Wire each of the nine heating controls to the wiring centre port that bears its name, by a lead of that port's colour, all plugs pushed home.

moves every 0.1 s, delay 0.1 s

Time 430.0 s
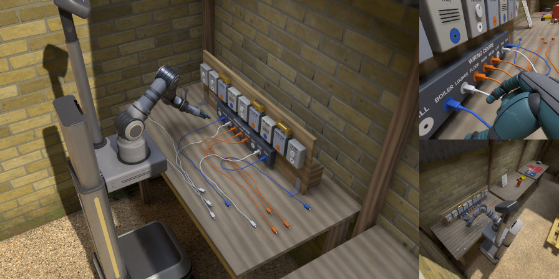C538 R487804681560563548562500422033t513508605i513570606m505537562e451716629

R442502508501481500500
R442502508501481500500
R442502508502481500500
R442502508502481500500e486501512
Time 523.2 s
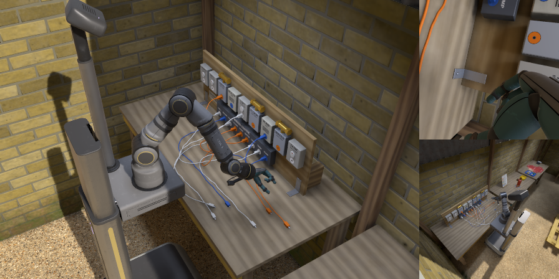C538 R564797538562565457556500583033t513508604i513571605m505537562e480703555

R526526473499522499500
R524528473500521499500
R521529473500521499500
R517529474499520499500
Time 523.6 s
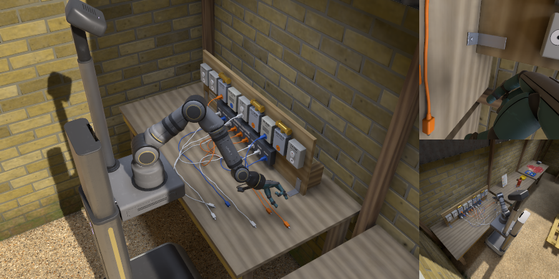C538 R573808527548565441577500564033t513508604i513571605m505537562e490715560

R513525479499517499500
R509519485500512499500
R505511491500507500500
hold
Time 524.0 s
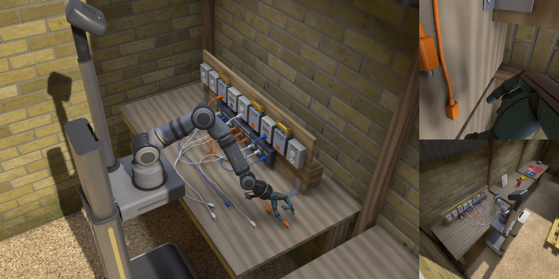C538 R577816518536565433588500547033t513508604i513571605m505537562e495725563

hold
hold
R500501501t500504500i500497500
R500504501t500506500i500495500
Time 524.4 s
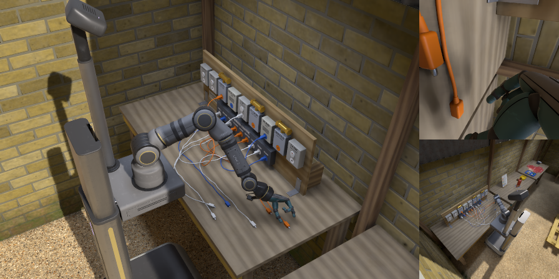C538 R577817518535565432589500546033t513508604i513570605m505537562e495726564

R500508501
R500511501t500505500i500495500
R500514501t500504500i500495500
R500516501t500504500i500495500
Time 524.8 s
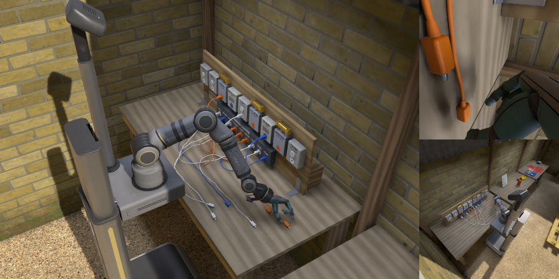C538 R577820518535565432589500546025t513514604i513565605m505537562e495728564

R499515501t500504500i500495500
R500512501t500504500i500495500
R500507501t500504500i500495500
Rt500504500i500494500
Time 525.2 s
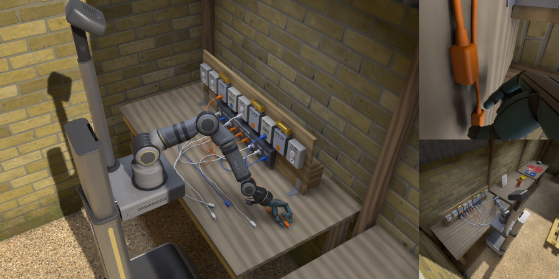C538 R577826519535565432589500546016t513519604i513558605m506537562e497733565

Rt499504500i500494500
Rt499504500i500494500
Rt499504500i500494500
Rt500504500i501494500
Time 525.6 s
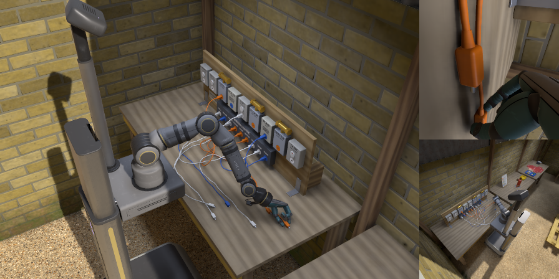C538 R577826519535565432589500546009t512523605i513552606m506537562e497733565

R500497500t500504500i501494500
R500493500t500505500i501494500
R500486500t500503499i500496498
R500481499t501507498i501492497m500499499
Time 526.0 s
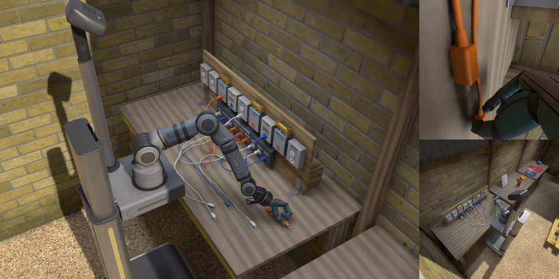C538 R577824519535565432589500546005t512525605i513548607m506537562e497731565

R501477500t501511496i502489495m500500497
R500477500
R500484500t501512497i502488496m500500497
Rm500500497
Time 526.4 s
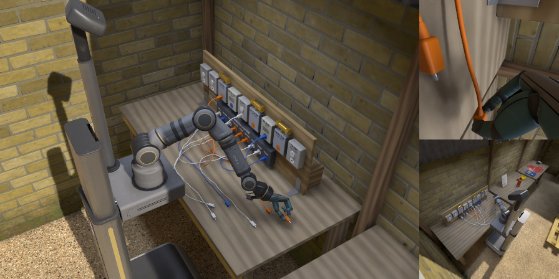C538 R577816519535565432589500546004t512526604i514547605m506537559e494725564

hold
hold
Rm500500498
R499498500
R496489503500497500500
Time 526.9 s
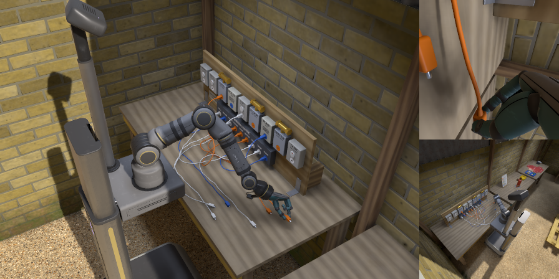C538 R577816519535565432589500546004t512526605i513547606m506537556e494724564

R491478506500492500500m500500498
R485464511500487500500
R480454513500484501500
R477449517501482501500
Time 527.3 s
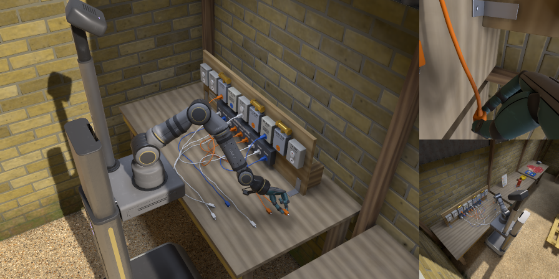C538 R573804522544564437582501558004t512526605i513547606m506537554e487712560

R476448520501480501500m500501499
R476452525501479501500
R476458530500479501500
R475467536500479501500
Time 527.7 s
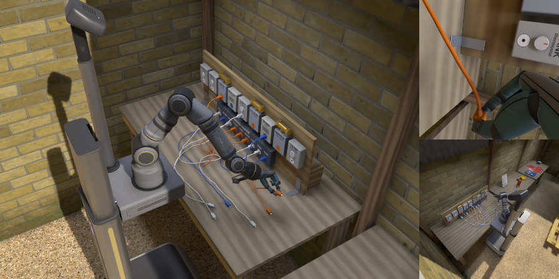C538 R564786532558565451564501577005t512526605i513547606m506538553e471696552

R476475542500479501500
R477483548501479502500
R478490553501479502500
R478496555500480502500
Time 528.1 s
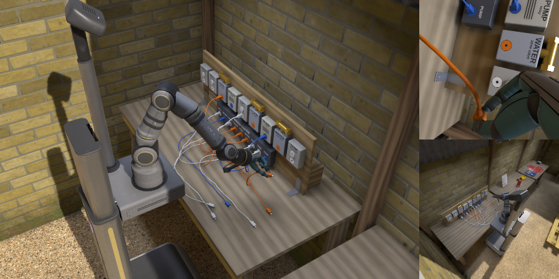C538 R556779546567566466545501589005t512526605i513547606m506538553e461691550

R479499557500480501500
R479500556501480501500
R479500556501480501500
R479500556501480501500
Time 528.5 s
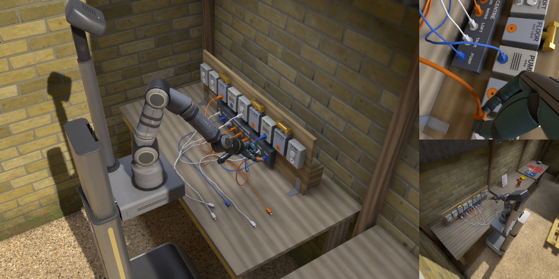C538 R546778571573567486517501599005t512526605i513547606m506538553e454689552

R480500556500481501500
R480500556500481501500
R480500556500481501500
R482500555501480501500t503512497i502489496
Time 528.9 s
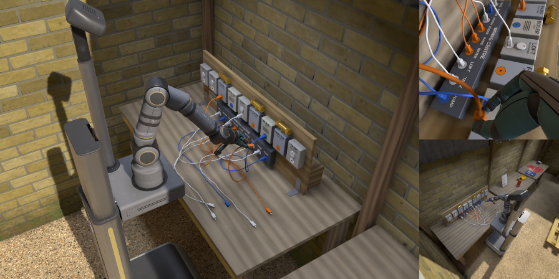C538 R538778592574568504492502600005t512526605i513547606m506538553e453689554

R485501555501480501500
R492504552501481501500
R501506549501482501500
R511509543500483501500
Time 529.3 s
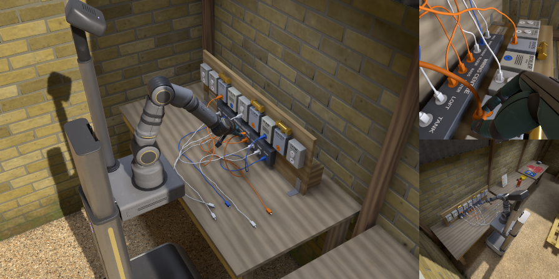C538 R534779613569568523468501595005t513526605i514547606m506538553e459691559

R518510536500485501500
R520510529500487501500
R518509522501490500500
R512506513501494500500
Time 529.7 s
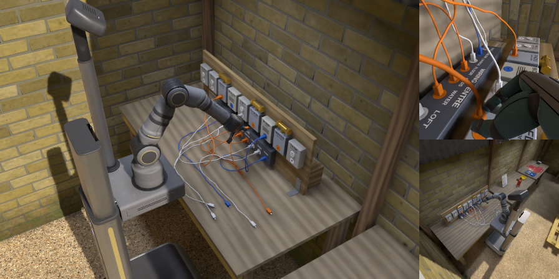C538 R540783625563569534452500588005t513526605i514547606m506538553e470698564

R505502505
hold
hold
hold
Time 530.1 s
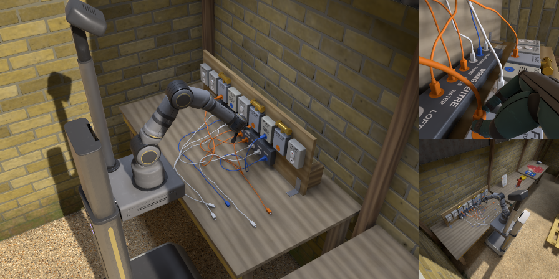C538 R541784627563569536450500587005t513526605i514547606m506538553e472699565

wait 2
R502499501500500499500
R503498502501499498500
R504499502t501512496
R504499502
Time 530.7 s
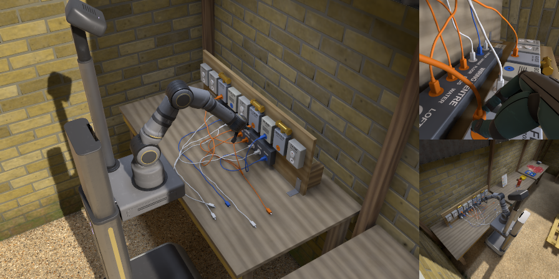C538 R542784627563568537450500586005t513526605i514547606m506538553e472699565

R504500502
R504500502
R505500502
R505499502
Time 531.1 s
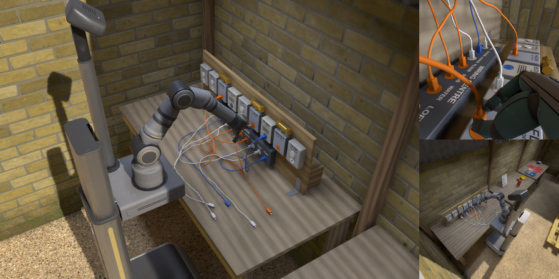C538 R543784628563568537449500586004t513526604i514547606m506538553e473700566

hold
R504500501
hold
hold
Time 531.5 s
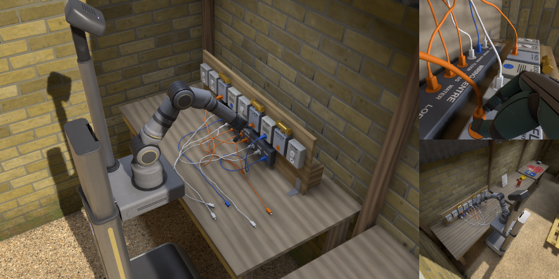C538 R544783628563568537449500586004t514526604i514547606m506538553e473700566

hold
R505500501t500519494i503481492
R507500501t501528488i505473485
R510500501t501529487i505472484
R513500502i505471484
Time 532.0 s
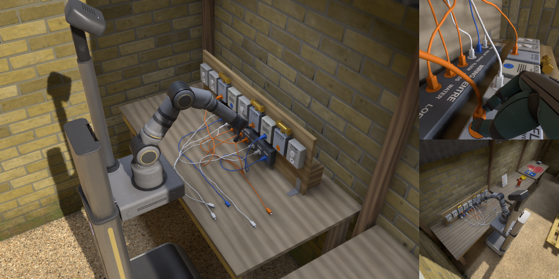C538 R544783628563568537449500586003t514527604i514547606m506538553e474701566

R515501503
R516501504t502529487
R515502504
hold
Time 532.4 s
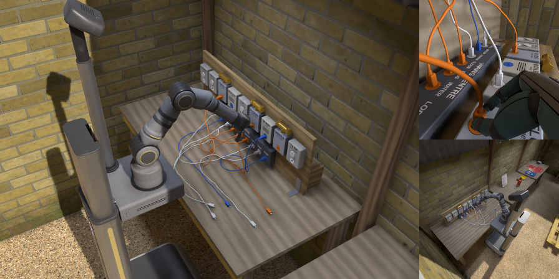C538 R546783629563568538449500586003t515527604i514547606m506538553e475702567

hold
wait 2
R507500501t500515495i502484493
R503499500t499500500i500499500
R501499500t500499500i500501500
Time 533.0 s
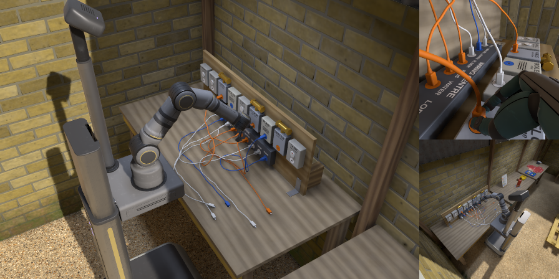C538 R546783629563568538449500586004t516527604i514548606m506538553e475702567

R500500499t500498500i500501500
R499500499t500498500i500501500
R497498497t500498500i500502500
R490492494t498492500i499510499m500499503
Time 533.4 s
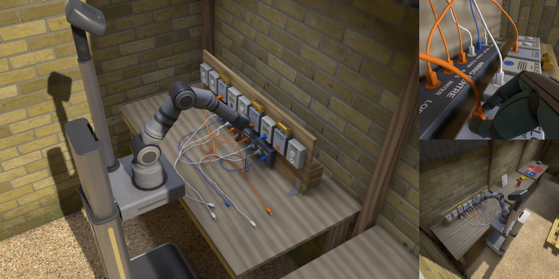C538 R545783629564568537449500586007t516524604i514551606m506538553e474701566

R483484489500501500500t498488500i499516498m500499506
R478478481500504500500t498484500i499518499m500498506
R477476474500507500500t498488500i499513500m500499506
R482482466500513500500t498493500
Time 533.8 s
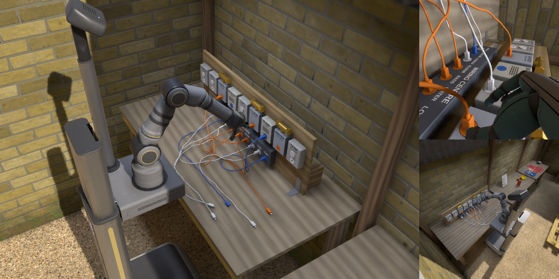C538 R538776623565567535453500588030t514510605i513568605m506536559e464694562

R489490462500517500500t499498500
R496498460499520500500m500501501
R499501460499521500500
R501502460499522500500
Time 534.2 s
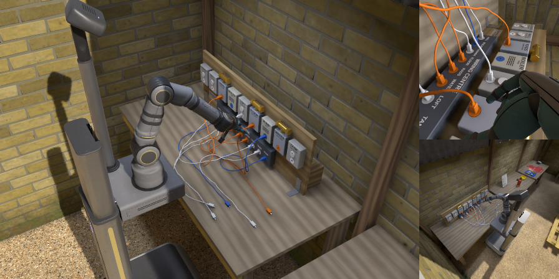C538 R536774607572567518476501597033t513508605i513571606m506537562e454689556

R502502459500522499500
R504502457500522499500
R504503455500522499500m500500501
R506503454499522500500
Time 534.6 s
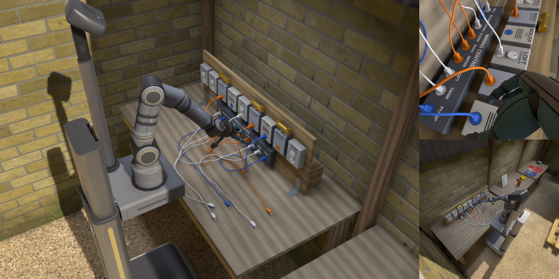C538 R537775591575566497504501600033t513508605i513571606m506537562e448688553

R506502452499521500500
R507502451499521500500
R508503449500522499500
R510504450500522499500
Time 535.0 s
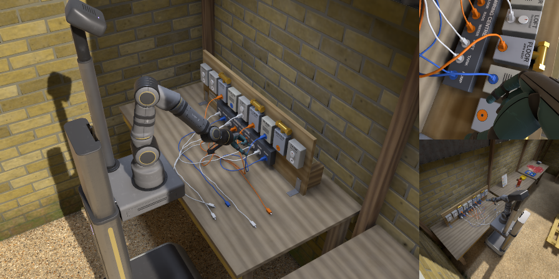C538 R539776572571566476531501595033t513508605i513571606m506537563e445687551

R511506452499522499500
R513510456499522499500
R515514460499522499500
R518520466500522499500
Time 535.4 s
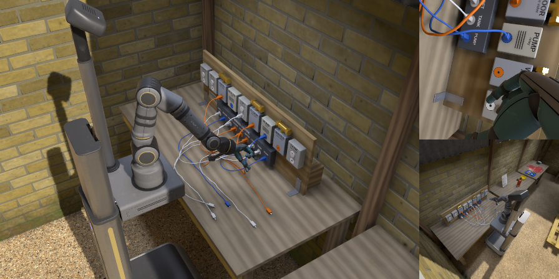C538 R544779554562565456557501582033t513508605i513571606m506537563e449688551

R520525472500522500500
R524531479500521499500
R526536484499521499500
R527542487499521499500
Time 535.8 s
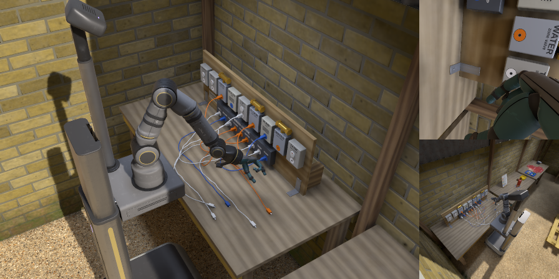C538 R552790545548565441577500564033t513508605i513571606m506537563e465694557

R527547489499521499500
R523549488500517499500
R518549486500513499500
R511542485
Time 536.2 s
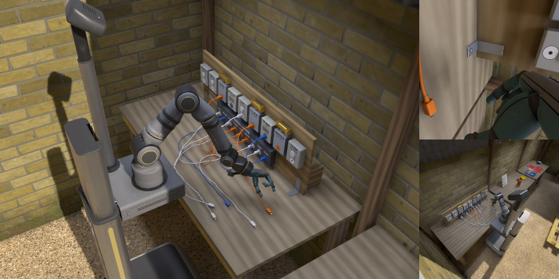C538 R560808539534564431590500544033t513508605i513571606m506537563e482708566

R505534488500503500500
R501519493
R500508497
hold
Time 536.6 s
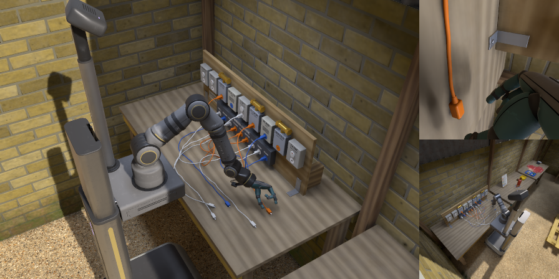C538 R561817536532564430591501542033t513508605i513571606m506537563e488715567

hold
R500502501t500503500i500499500
R500504501t500505500i500496500
R500508501
R500510501t500504500i500496500
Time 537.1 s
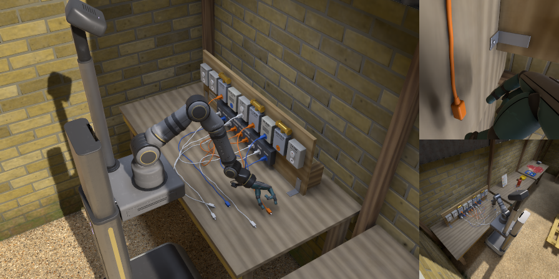C538 R561818536532564430591500542031t513510605i513570606m506537563e488716567

R500514501501500500500t500504500i500495500
R500516501t500504500i500495500
R500516501t500504500i500494500
R500512500t500504500i500494500
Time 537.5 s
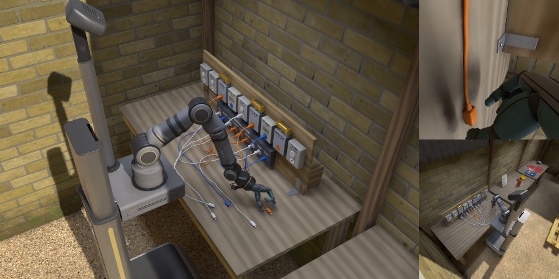C538 R561823537532565431591500542022t513515605i513563606m506537563e491721567

R500506500t500504500i500494500
Rt500504500i500494500
Rt499505500i500493500
Rt499505500i500493500
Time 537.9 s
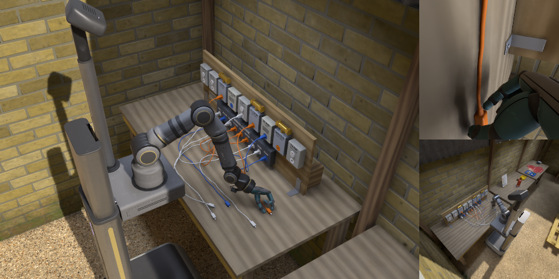C538 R561826537532565431591500542014t513520605i513556606m506537563e492722567

Rt500505500i501493500
Rt500505500i501493500
R501497500t500505500i501493500
R501493500t500501500i500496500
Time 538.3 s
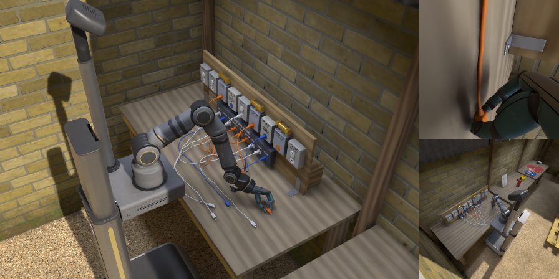C538 R561826537532565431591500542006t513525605i513549606m506537563e492722567

R500487500t500505498i501494497m500500499
R500481499t501509497i502490496m500500497
R500477499t501513496i502489495
R500477500m500500497
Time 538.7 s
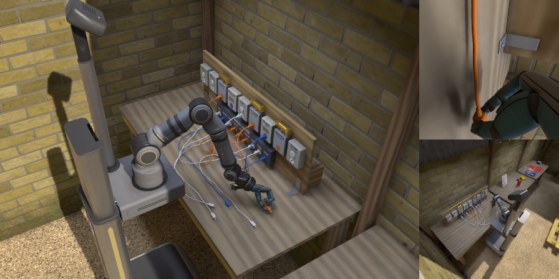C538 R561821537532565431591500542005t513525604i514547606m506537561e489717567

R500484500i501489496m500500497
hold
Rm500500497
hold
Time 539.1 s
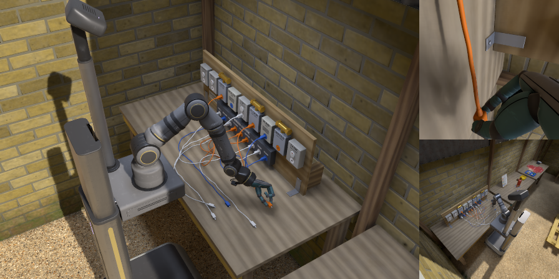C538 R561815537532565431591500542004t512525604i513547606m506537558e487714567

R500500500
R500499500500499500500m500500498
R499493501500496500500
R497484502500492501500
R495474503500486501500t502512497m500500498
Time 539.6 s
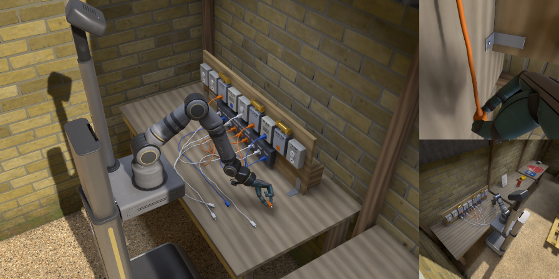C538 R561814537534564432590500545004t512525604i513547606m506537555e486712565

R493468504501482502500
R493464504501479502500
R493463505501479502500
R494464506501478502500
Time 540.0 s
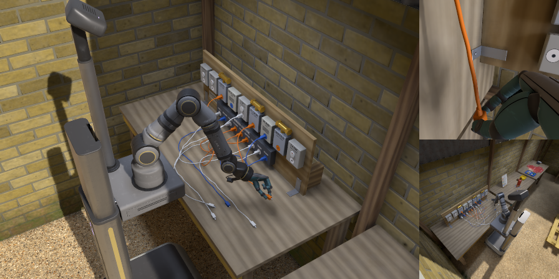C538 R559802539547566442577502564004t513526604i513547606m506537553e476700555

R494465507501478503500
R494467509501478503500
R494470511501479502500
R495473514501479502500
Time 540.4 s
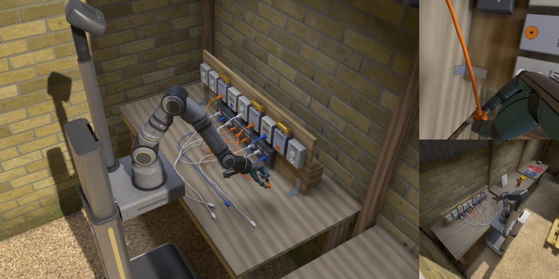C538 R557789542560568457556503583004t513526604i513547606m506537553e466693547

R496477516501479502500
R497481520500478502500
R497485523500478503500
R497489528500478503500
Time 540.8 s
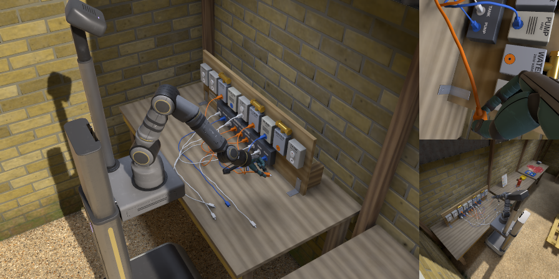C538 R555781549568569475531503595004t513526604i513547606m506537553e461692545

R498494530501478503500
R499498533501478502500
R502500535501478502500
R505501535501478502500
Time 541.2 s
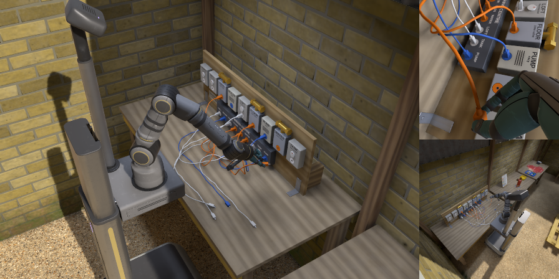C538 R554779562570572495504503600004t513526604i513547606m506537553e464693546

R508503533501478502500
R512505530501479502500
R516507529501479502500
R520508526501479502500
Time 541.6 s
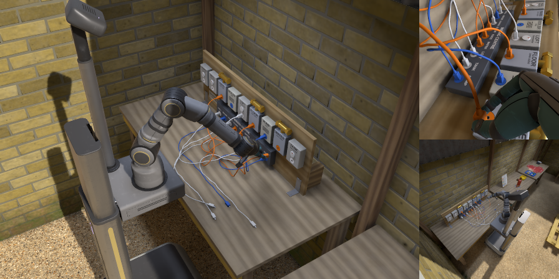C538 R557780574566573515476502597004t513526604i513547606m506537553e473698546

R522509524501480502500
R520509518501483502500
R516507514500488501500
R509504507500493500500
